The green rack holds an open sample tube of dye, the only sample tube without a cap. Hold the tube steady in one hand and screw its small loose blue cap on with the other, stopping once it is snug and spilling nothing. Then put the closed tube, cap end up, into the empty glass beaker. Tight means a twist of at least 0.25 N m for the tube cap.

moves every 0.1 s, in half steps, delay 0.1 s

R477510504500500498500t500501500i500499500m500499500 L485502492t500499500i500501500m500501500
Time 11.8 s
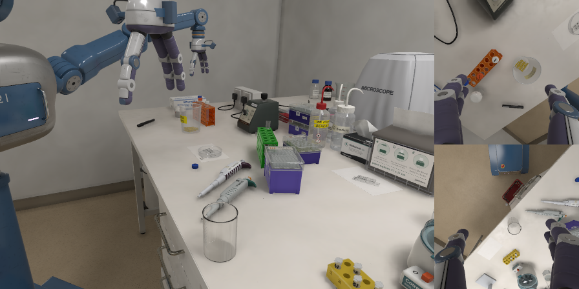C520 R474516374499600500537500593126t500425646i512574647m488574647e391474386 L478530599500600500464499407126t500575645i512426647m488426647e414492552

R479506508t500512500i500488500m500488500 L485498492t500488500i500512500m500512500
R477508508500498500500 L487500491500500498500i500512500m500512500
R479516510504498502500t500510499i500490499m500490499 L494504481500498496500t500489500i500511500m500511500
R480524514508496503500t500507499i500490499m500490499 L506508468501494494500t500493500i500511500m500511500
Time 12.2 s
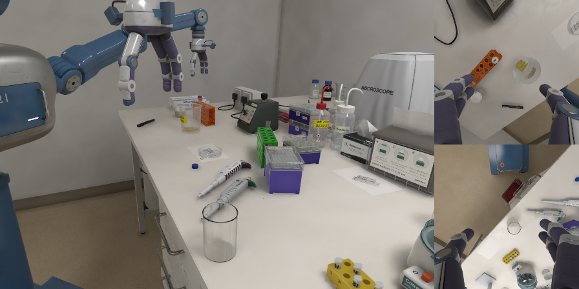C520 R473515375500600500537500593110t500436646i512562647m488562647e390472387 L478530598500600500464500407110t500564646i512437647m488437647e414492552

R481536524513494506500t500506500i500489500m500489500 L520512450501492492500t500494500i500511500m500511500
R482548534521492508500t500506500i500488500m500488500 L532516433499488488500t500495500i500511500m500511500
R483562544529490509500t500506500i500488500m500488500 L546522415498486486500t500494500i500511500m500511500
R482572556535488510500t500507500i500488500m500488500 L557528404498482484500t500493500i500511500m500511500
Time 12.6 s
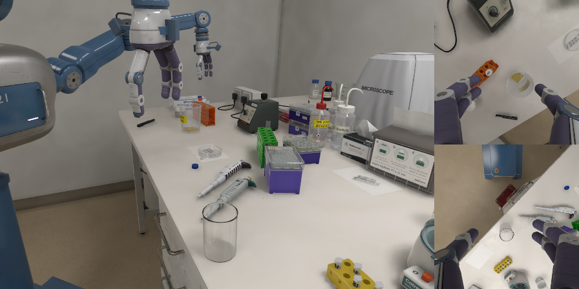C520 R474524382496599515531487594087t500444646i512548647m488548647e392475386 L489534585508600500472503404088t500556646i512451647m488451647e407490555

R481574566543488509500t500508500i500488500m500488500 L564530396498480482500t500492500i500511500m500511500
R480576574549490509500t500509500i500488500m500488500 L566530395496482481500t500491500i500512500m500512500
R479570576551492510500t500509500i500494500m500494500 L568530395496482481500t500491500i500512500m500512500
R481566576553496508500t500509500i500495500m500495500 L570530395496480479500t500491500i500511500m500511500
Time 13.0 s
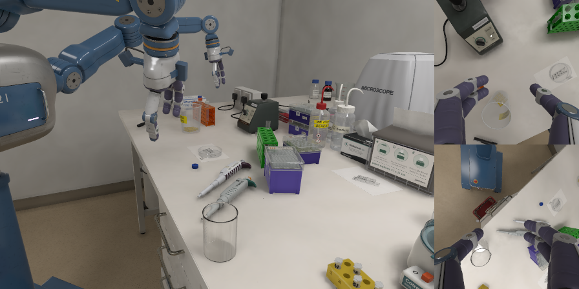C520 R474535396490590542525461589066t500453646i512536647m488536647e394478386 L504539565519598501484505401067t500547646i512463647m488463647e408487553

R484560575556500506500t500509500i500496500m500496500 L572532395496480479500t500492500i500505500m500505500
R486550571554504504500t500507500i500499500m500499500 L570532395496480479500t500489500i500504500m500504500
R491542565552508504500t500506499i500494499m500494499 L572536397496480479500t500488499
R496534558550512504500t500505500i500498500m500498500 L569540401496482481500t500497499i500505499m500505499
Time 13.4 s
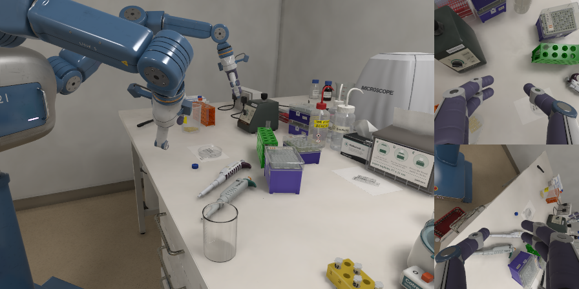C520 R474546411489567573527431567053t500463646i512533647m488533647e398485384 L523546542533594504500504400048t500536646i512471647m488471647e417481541

R503530549548516501500t500505499i500496499m500496499 L564544409498484484500t500490497i500510497m500510497
R508528541546520499500t500514497i500491498m500491498 L557546418498486484500t500497500i500499500m500499500
R510526535544522499500t500501500i500501500m500501500 L543544434498488486500i500497501m500497501
R513524528540526498500t500498501 L527536457499492490500i500495501m500495501
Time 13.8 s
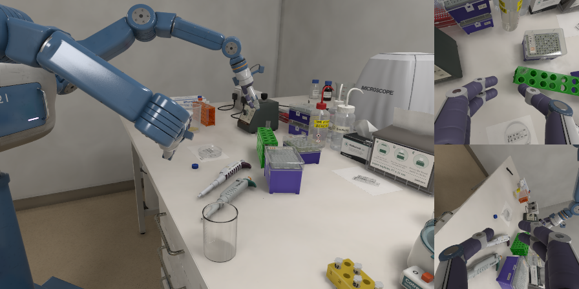C520 R478553422502533594535411531035t500473644i512526645m488526645e402494382 L540556522543590508513502401037t500528645i512474646m488474646e431482520

R516526518536530500500 L513524475499494494500
R517528510532532502500 L499512490498496496500
R516528502528530503500 L492504501
R514528498524530503500 L489500505
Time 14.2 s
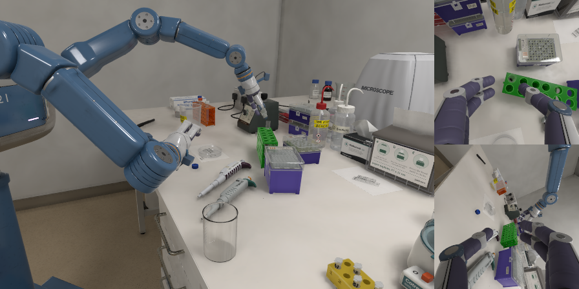C520 R483558424521512597539408503045t500468645i512530646m488530646e404499382 L543560517545589508516501401039t500529645i512472646m488472646e434484516

R511528493518528504500
R509526493514524504500
R505518494510516503500
R500512496506512503500
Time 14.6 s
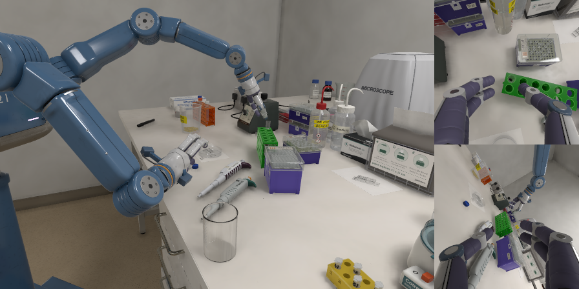C520 R487564422539500592540410483045t500468645i512530646m488530646e405503381 L543560517546589508515501401039t500529645i512472646m488472646e434484516

R498506500502508500500
R496500502
R494498503500500500500
hold
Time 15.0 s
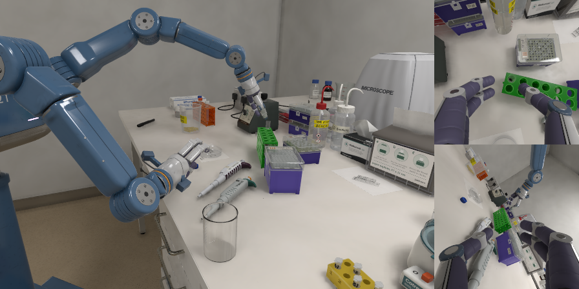C520 R488566421544499590540411480045t500468645i512530646m488530646e405505381 L543560517546589508515501401039t500529645i512472646m488472646e434484516

hold
hold
hold
hold
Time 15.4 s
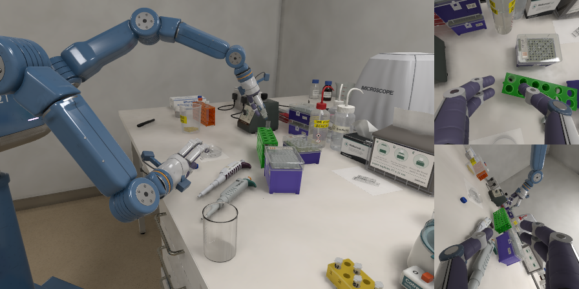C520 R488566421544499590540411480045t500468645i512530646m488530646e405505381 L543560517546589508515501401039t500529645i512472646m488472646e434484516

R493494505 L487496507
hold
hold
R494496503
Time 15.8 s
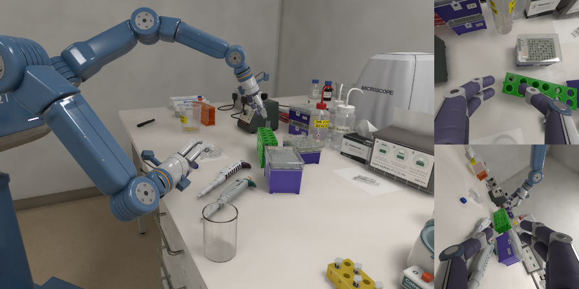C520 R488566421544499590540411480045t500468645i512530646m488530646e405504381 L543560517546589508515501401039t500529645i512472646m488472646e434484516

hold
L489496505t500495500i500505500m500505500
L492496499
L495498493t500495500i500505500m500505500
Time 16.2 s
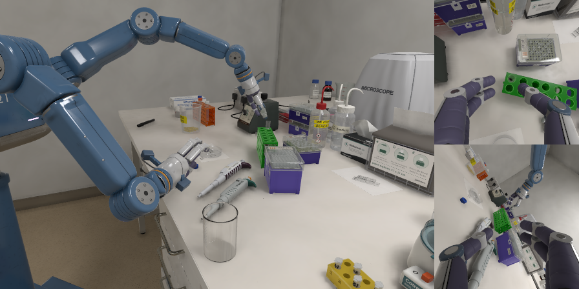C520 R488566421544499590540411480045t500468645i512530646m488530646e405504381 L543560517546589508515501401033t500525645i512475646m488475646e434484516

L501510490502500500500t500495500i500505500m500505500
L507520491t500495500i500505500m500505500
L508528499t500495500i500505500m500505500
L506530505500502498500t500495500i500505500m500505500
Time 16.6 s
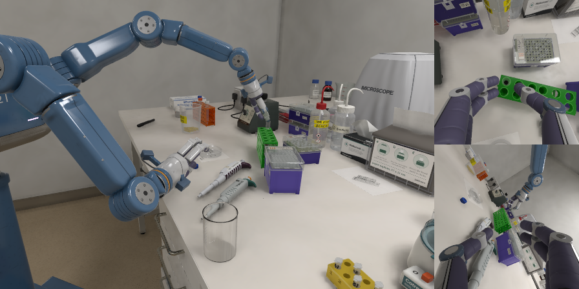C520 R488566421544499590540411480045t500468645i512530646m488530646e405504381 L546563514545589508515501401023t500520645i512480646m488480646e436486513

L499522508t500495500i500505500m500505500
L493510509t500495500i500505500m500505500
L489502507t500495500i500505500m500505500
Lt500495500i500505500m500505500
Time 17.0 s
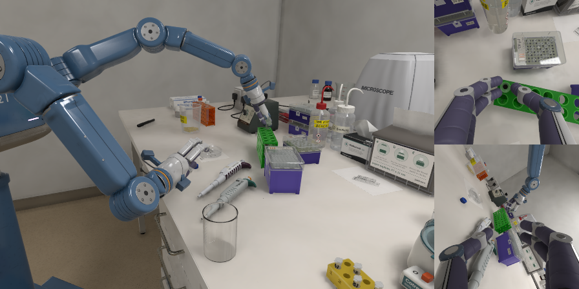C520 R488566421544499590540411480045t500468645i512530646m488530646e405504381 L548568515546588507513501401010t500514645i512486647m488486647e439491511

Lt500495500i500505500m500505500
Lt500498499i500501499m500501499
R494496503 Lt500495497i500503498m500503498
Lt500492496i500506497m500506497
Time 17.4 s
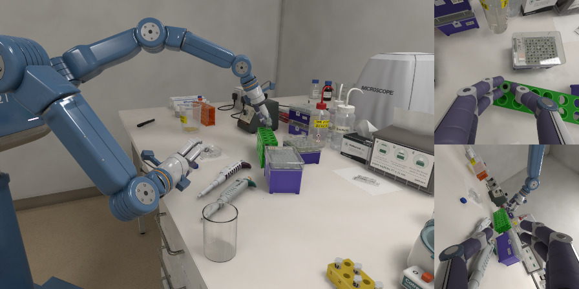C520 R488566421544499590540411480045t500468645i512530646m488530646e405504381 L548568515546588507513501401008t500512646i512488647m488488647e439491511

hold
hold
hold
hold
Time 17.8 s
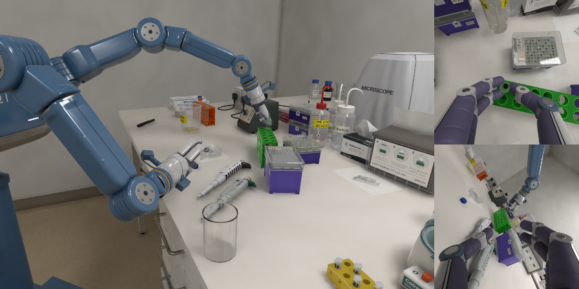C520 R488566421544499590540411480045t500468645i512530646m488530646e405504381 L548568515546588507513501401006t500512645i512488646m488488646e439491511

hold
hold
hold
L487488507
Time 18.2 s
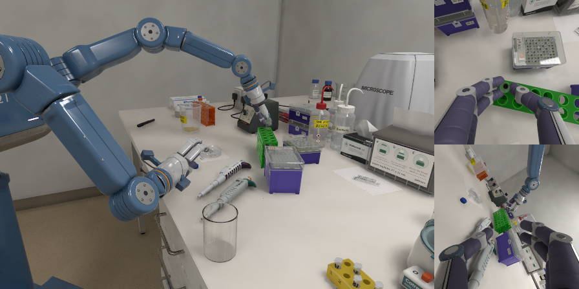C520 R488566421544499590540411480045t500468645i512530646m488530646e405504381 L548568515546588507513501401006t500512645i512488646m488488646e439491511

L487478507
L487458505
L485438504
R492496503502500502500 L485426504
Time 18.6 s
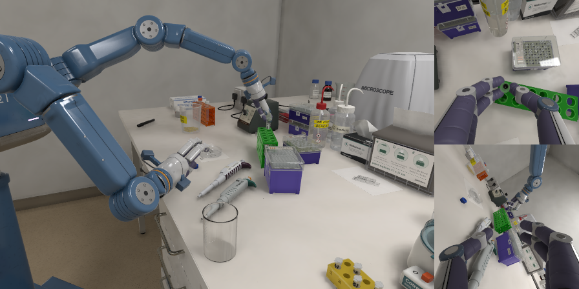C520 R488566421544499590540411480045t500468645i512530646m488530646e405504381 L548560515546588507513501401006t500512645i512488646m488488646e438488511

L485426504
R494498503 L485428504
L483434504500498502500
R494498503500500502500 L482454500
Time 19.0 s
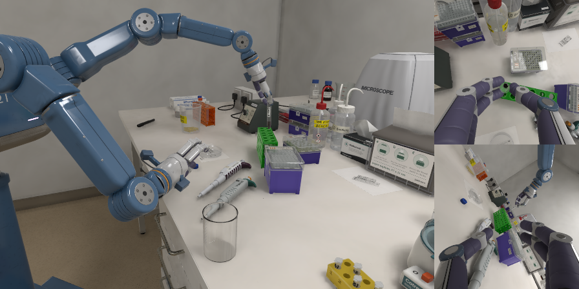C520 R487566421544499590541411479045t500468645i512530646m488530646e405504381 L548544514546589507513501401006t500512645i512488646m488488646e436484510

L480474496502500500500
L475488487502506500500
L465496472500510500500
L451500448500516500500
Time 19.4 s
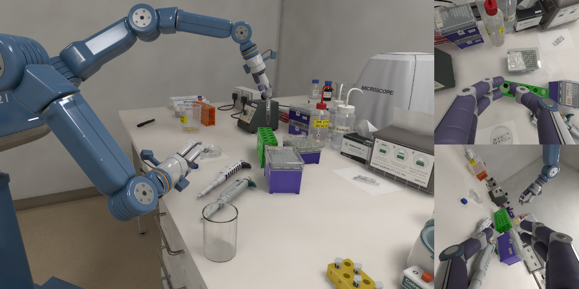C520 R487566421544500590542412479045t500468645i512530646m488530646e405504382 L546541511546589506510501400006t500512645i512488646m488488646e434481510

L441500429502522502500
L430500410502528502500
L425502399502532502500
L423502393500534502500
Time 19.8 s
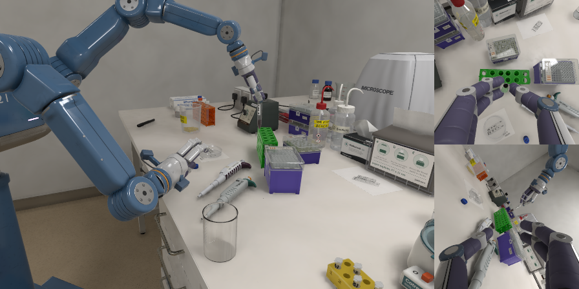C520 R487566421544500590542412479045t500468645i512530646m488530646e405504382 L534541492546589498491502400006t500512645i512488646m488488646e426470510

L423502393500534504500
L422502389500536504500
L422502385500536504500
L422504385500536504500
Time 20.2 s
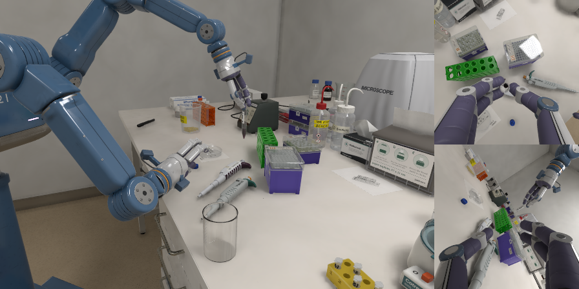C520 R487566421544500590542412479045t500468645i512530646m488530646e405504382 L519542467542590487465503406006t500512645i512488646m488488646e418461502

L424504387500536504500
L428504391500536504500
L429504394500534504500
L436504404498530502500
